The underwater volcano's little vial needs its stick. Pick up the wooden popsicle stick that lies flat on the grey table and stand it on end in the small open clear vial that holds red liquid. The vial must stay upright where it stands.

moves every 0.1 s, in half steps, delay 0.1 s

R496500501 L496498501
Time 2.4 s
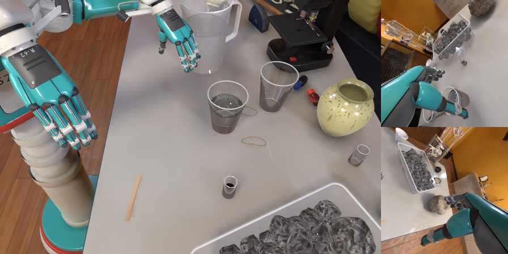C550 R462569308500600500572500431063t510492581i514569582m503570583r492570580l481569568e402560315 L489595371500600500428500569063t510508581i514431582m503430583r492430580l481431568e470590427

Lm500501500
Li499500500m500513499r500507501l500501501
Lt500500499i497500499m500529490r500528496l501516505
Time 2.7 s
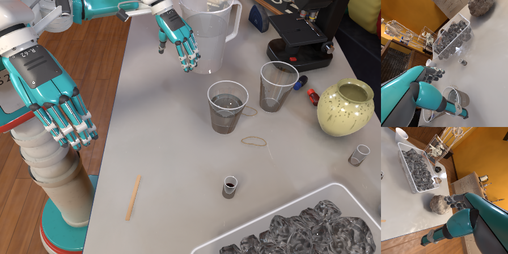C550 R462569308500600500572500431063t510492581i514569582m503570583r492570580l481569568e402560315 L489595371500600500428500569063t510508581i514431582m503431583r492430580l481431568e470590427

Li497500498m501536475r501542478l504536497
Lt500500498i497500498m501527471r502534465l505541479
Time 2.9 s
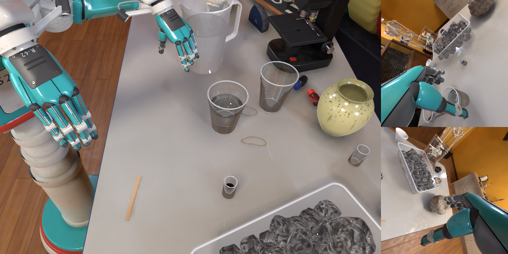C550 R462569308500600500572500431063t510492581i514569582m503570583r492570580l481569568e402560315 L489595371500600500428500569055t510507581i512431582m503452578r492448580l482441571e470590427

R494500500 Lr501515471l503526470
Lr500503486l501508475
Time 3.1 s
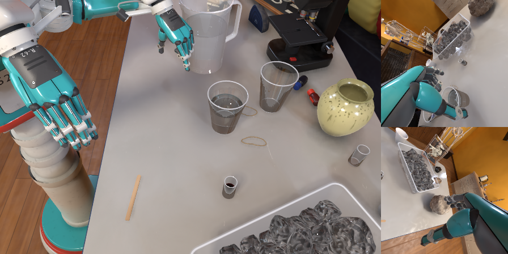C550 R462569308500600500572500431063t510492581i514569582m503570583r492570580l481569568e402560315 L489595371500600500428500569046t510507580i510432581m504470557r493473554l486472558e470590427

Lm500501495r500500497l500500490
Lr500500496l500499495
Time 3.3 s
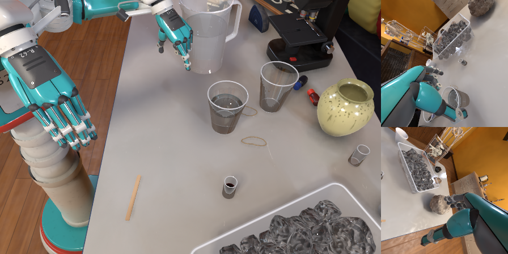C550 R461569308500600500572500431063t510492581i514569582m503570583r492570580l481569568e402560314 L489595371500600500428500569046t510507579i510431580m504471552r493474547l486475542e470590427

L492512494500496500500t500494497i500509494
L487530483499490498500t500488493i500511493
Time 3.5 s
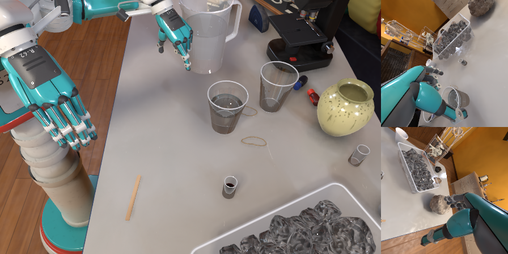C550 R461569308500600500572500431063t510492581i514569582m503570583r492570580l481569568e402560314 L489595371500600500428500569046t510507579i510431580m504471550r493474546l486475541e470590427

L480548470499484498500t500489493i500510493
L474562464500480500500t500491495i501509497
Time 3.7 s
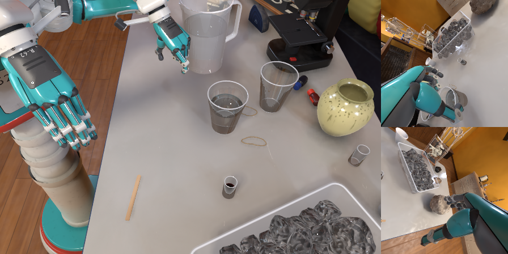C550 R461569308500600500572500431063t510492581i514569582m503570583r492570580l481569568e402560314 L487600368501600500424501565032t510499575i510441575m504471549r493473543l486474539e470591426

L470574458500476500500t500490498i500509499
L467582453500474500500t500494500i500505500
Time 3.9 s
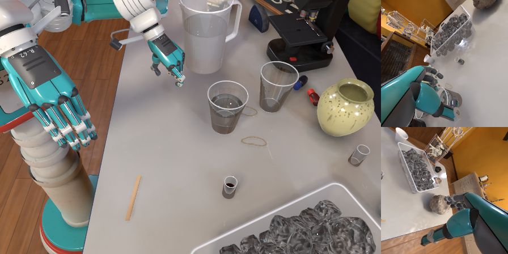C550 R461569308500600500572500431063t510492581i514569582m503570583r492570580l481569568e402560314 L485605365500600500421500561027t510495573i510444573m504471549r493473543l486474539e470594424

L466586451500472500500t500496500i500505500
L466588451500472500500
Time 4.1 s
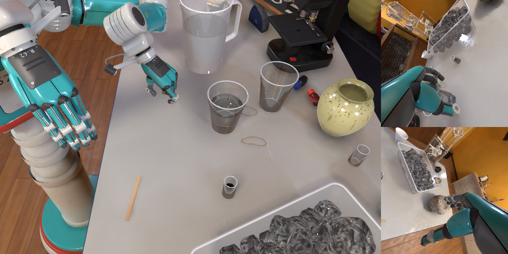C550 R461569308500600500572500431063t510492581i514569582m503570583r492570580l481569568e402560314 L481616359500600500414500551018t510489572i510449573m504471549r493473543l486474539e471599419

L466588449500472500500
L466586449500472500500t500499500
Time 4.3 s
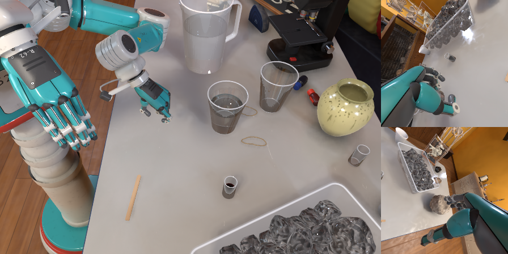C550 R461569308500600500572500431063t510492581i514569582m503570583r492570580l481569568e402560314 L479623355500600500410500544017t510489572i511451573m504471549r493473543l486474539e471605413

L466584451499472498500t500498500
L467582453499472498500t500498499i500504499
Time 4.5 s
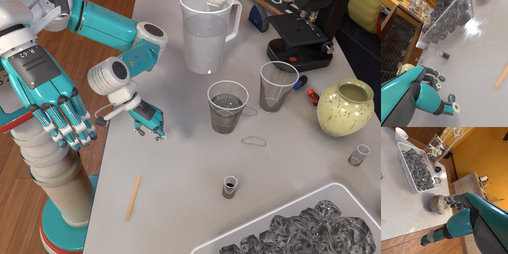C550 R461569308500600500572500431063t510492581i514569582m503570583r492570580l481569568e402560315 L475635348500600500405500532016t510488572i511452573m504471549r493473543l486474539e469611406

L470574458500476500500t501499500i500499500
L474564465500480500500i500499500
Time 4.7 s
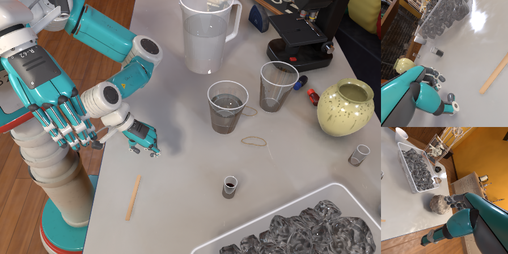C550 R461569308500600500572500431063t510492581i514569582m503570583r492570580l481569568e402560315 L472641345500600500403500524014t510487572i511453573m504471549r493473543l486474539e466617400

L480548472500484500500
L484536479499488498500
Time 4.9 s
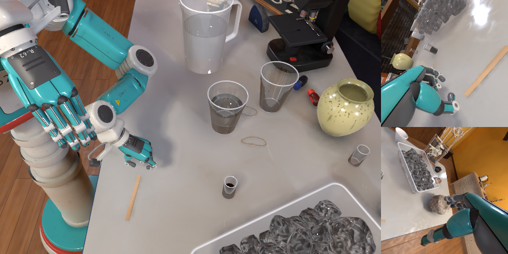C550 R461569308500600500572500431063t510492581i514569582m503570583r492570580l481569568e402560315 L469650340500600500401500516014t511486572i511452573m504472549r493473543l486474539e463621396

L491520488
L495508497500498500500
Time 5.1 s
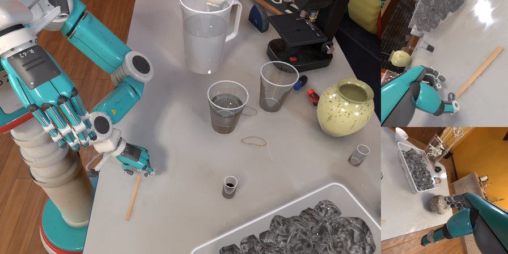C550 R461569308500600500572500431063t510492581i514569582m503570583r492570580l481569568e402560315 L468653338501600500401501512014t511486572i511452573m504472549r493473543l486474539e460623393

L498500501
hold
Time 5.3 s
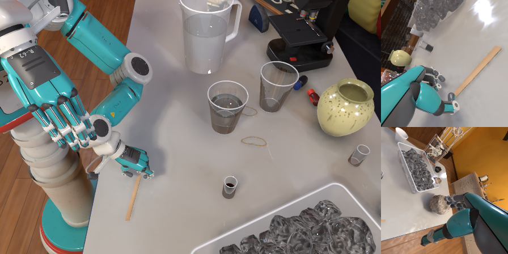C550 R461569308500600500572500431063t510492581i514569582m503570583r492570580l481569568e402560315 L468654338500600500401500511014t511486572i511452573m504472549r493473543l486474539e460623392

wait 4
L497496503
hold
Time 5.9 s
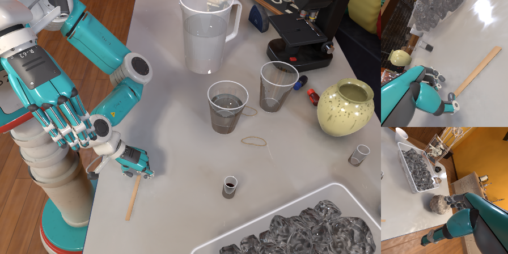C550 R461569308500600500572500431063t510492581i514569582m503570583r492570580l481569568e402560315 L468654338500600500401500511014t511486572i511452573m504472549r493473543l486474539e460623392

hold
hold
L498502501
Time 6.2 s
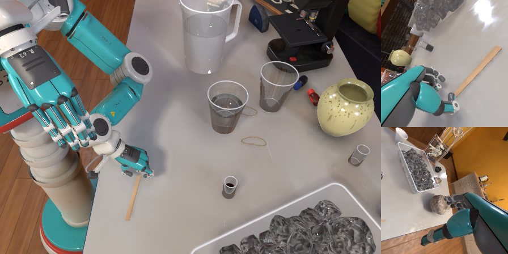C550 R461569308500600500572500431063t510492581i514569582m503570583r492570580l481569568e402560315 L468653338500600500401500511014t511486572i511452573m504472549r493473543l486474539e460623392

L496506501
L496510501e502498499
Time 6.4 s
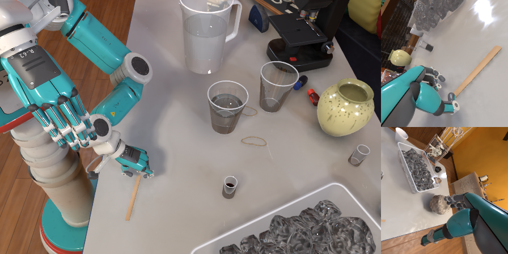C550 R461569308500600500572500431063t510492581i514569582m503570583r492570580l481569568e402560315 L468654338500600500401500511014t511486572i511452573m504472549r493473543l486474539e460623392

L496510501
L497510503
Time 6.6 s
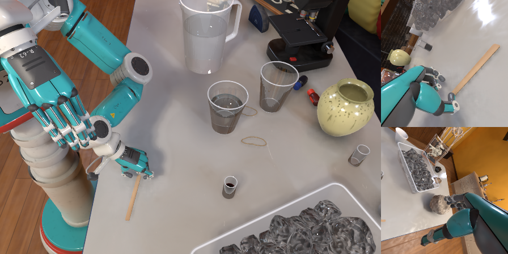C550 R461569308500600500572500431063t510492581i514569582m503570583r492570580l481569568e402560315 L468655338500600500401500512014t511486572i511452573m504472549r493473543l486474539e460623392

L497510503498500501500
L496510501
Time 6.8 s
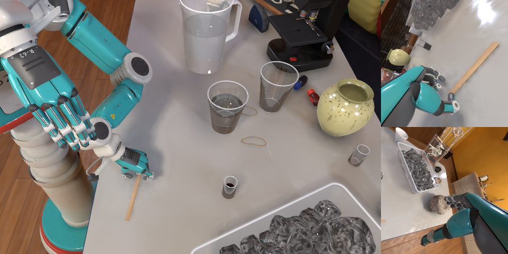C550 R461569308500600500572500431063t510492581i514569582m503570583r492570580l481569568e402560315 L467656338500600500401500511014t511486572i511452573m504472549r493473543l486474539e460623392

L498510501
L498510501
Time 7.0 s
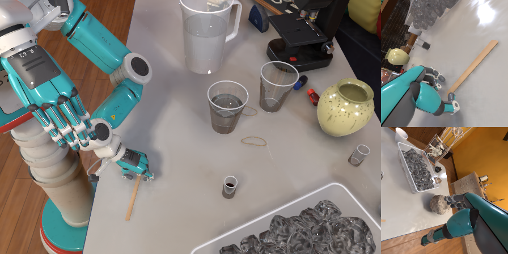C550 R461569308500600500572500431063t510492581i514569582m503570583r492570580l481569568e402560315 L467657338500600500401500511014t511486572i511452573m504472549r493473543l486474539e459624393

L496510501
L496510501
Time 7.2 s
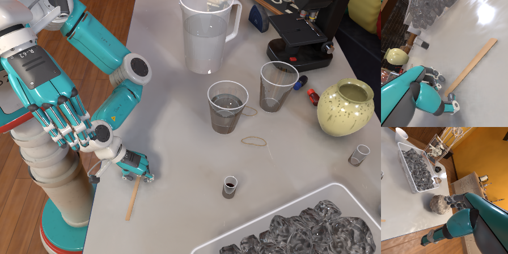C550 R461569308500600500572500431063t510492581i514569582m503570583r492570580l481569568e402560315 L467659338500600500401500511014t511486572i511452573m504472549r493473543l486474539e459624393

L499510502
L499510502
